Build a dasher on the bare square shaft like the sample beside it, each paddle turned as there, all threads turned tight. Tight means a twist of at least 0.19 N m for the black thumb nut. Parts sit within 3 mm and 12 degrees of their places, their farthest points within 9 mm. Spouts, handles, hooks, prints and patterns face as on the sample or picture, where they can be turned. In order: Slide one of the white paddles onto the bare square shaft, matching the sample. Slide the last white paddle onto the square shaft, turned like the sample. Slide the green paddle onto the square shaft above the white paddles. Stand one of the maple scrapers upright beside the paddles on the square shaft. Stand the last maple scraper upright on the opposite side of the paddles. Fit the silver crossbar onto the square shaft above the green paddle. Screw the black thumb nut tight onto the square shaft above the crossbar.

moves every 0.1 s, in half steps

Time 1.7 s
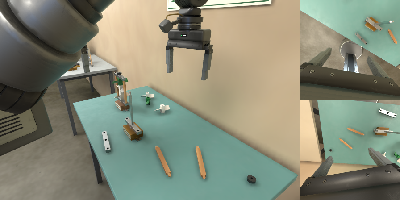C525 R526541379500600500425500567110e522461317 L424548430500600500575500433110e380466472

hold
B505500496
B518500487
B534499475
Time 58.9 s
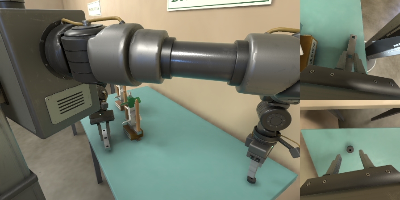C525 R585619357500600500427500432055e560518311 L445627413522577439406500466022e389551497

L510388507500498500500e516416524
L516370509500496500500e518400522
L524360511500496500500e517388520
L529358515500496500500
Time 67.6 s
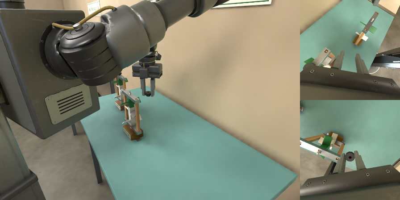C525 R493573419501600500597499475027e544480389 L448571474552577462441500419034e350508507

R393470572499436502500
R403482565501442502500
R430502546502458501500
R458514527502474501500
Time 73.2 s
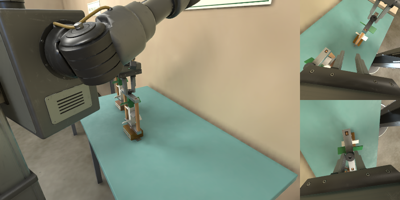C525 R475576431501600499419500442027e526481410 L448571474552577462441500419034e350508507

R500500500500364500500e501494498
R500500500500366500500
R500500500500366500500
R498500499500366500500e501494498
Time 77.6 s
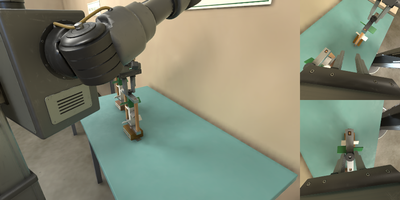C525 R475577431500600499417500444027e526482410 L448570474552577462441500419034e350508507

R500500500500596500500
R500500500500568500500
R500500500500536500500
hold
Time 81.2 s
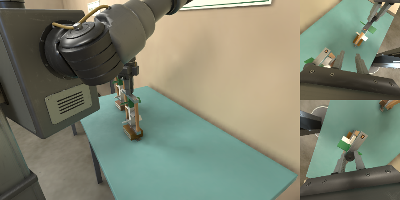C525 R475577431500600500538500592026e525479409 L448571474552577462441500419034e350508507

R500500500500636500500
R498500499502636501500
R498500499502636501500e502504501
R500500500502636501500
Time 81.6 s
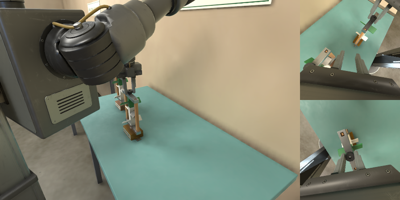C525 R475577431500600500592499538026e525479409 L448571474552577462441500419034e350508507

R500500500502634501500
R500500500502634501500e502504499
R500500500502636501500
R500500500502636501500
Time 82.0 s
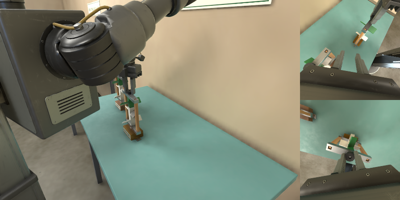C525 R475577431501600500588499452026e525480409 L448571474552577462441500419034e350508507

R500500500502636501500e502502501
R499500502502634501500
R499500502502636501500
R498500501502634501500
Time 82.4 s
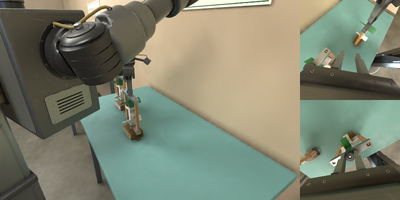C525 R475577431501600499506499400026e525481410 L448570474552577462441500419034e350508507

R500500500502634499500e500502500
R500500500502634499500
R500500500502636501500
R500500500502632501500e502502499
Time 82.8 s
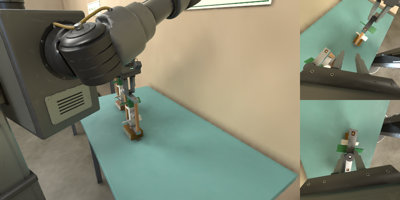C525 R475577430500600499426500433026e526482410 L448571474552577462441500419034e350508507

R499500502500614500500
R499500502501588498500
R500500500501552498500
hold
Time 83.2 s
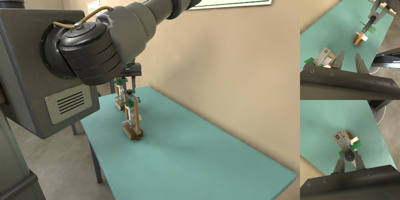C525 R475577431500600499401500485026e526482410 L448571474552577462441500419034e350508507

hold
hold
R500500500500450500510
R500500500500400500509
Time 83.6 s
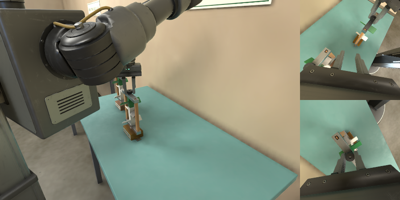C525 R475577431500600499402500481026e526482410 L448571474552577462441500419034e350508507

R500500500500368500500e494492500
R500500500500366500500
R500500500501366498500
R500500500500366500500e496492501
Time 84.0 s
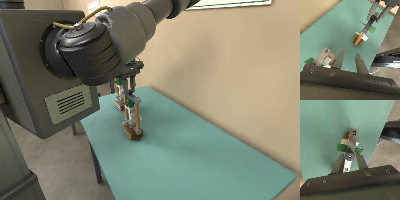C525 R475577431501600499452500412035e525481410 L448571474552577462441500419034e350508507

R500500500500364500500
R500498500500364500500
R500500500500364500500
R500500500500366500500e499494498
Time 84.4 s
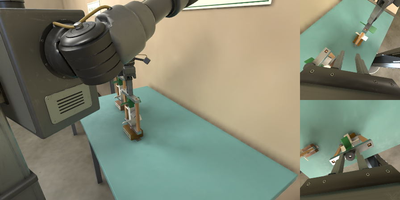C525 R475577431501600500538500408035e525481410 L448571474552577462441500419034e350508507

R500500500500364500500
R500498500500364500500
R500500500500364500500
R500500500500366500500e499494498
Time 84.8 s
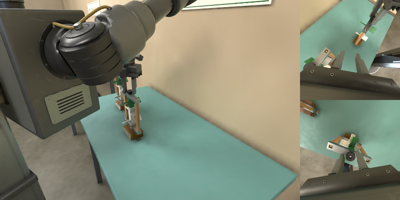C525 R475577431500600501596500472035e525480409 L448571474552577462441500419034e350508507

R501500498500366500500
R500500500500364500500
R500500500500366500500
R500500500500364500500e496494499
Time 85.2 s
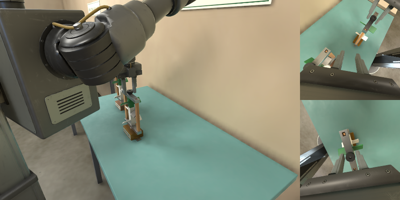C525 R475577431500600501588500548035e525480409 L448571474552577462441500419034e350508507

R501500498500366500500
R501498498500364500500
R498498499500364500500
R500500500500368500500e494494500
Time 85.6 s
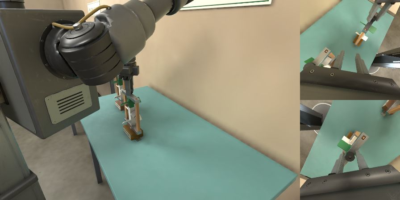C525 R475577431499600500506500600035e525479409 L448571474552577462441500419034e350508507

R500500500500386500500
R500500500500420500485
R500500500500494500500
R500500500500566500500
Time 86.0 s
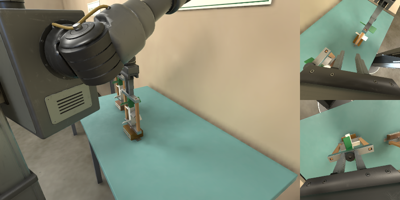C525 R475577431499600500456500590027e525478409 L448571474552577462441500419034e350508507

R500500500500612500500e500502500
R501500498500624500500
R501500498500624500500
R500500500500624500504
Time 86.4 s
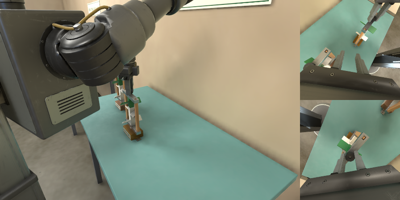C525 R475577431500600501531499595027e525479408 L448571474552577462441500419034e350508507

R500500500499624502500e499502502
R500500500499624502500
R498500499499624502500
R498500499499624502500
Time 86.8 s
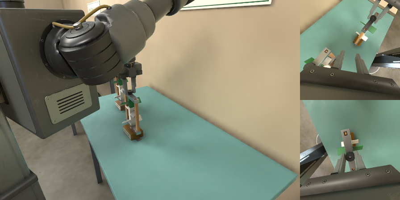C525 R475577431500600501591499542027e525479409 L448571474552577462441500419034e350508507

R498500499501622502500e498502499
R498500499501622502500
R498500499501624502500
R498500501501626502500
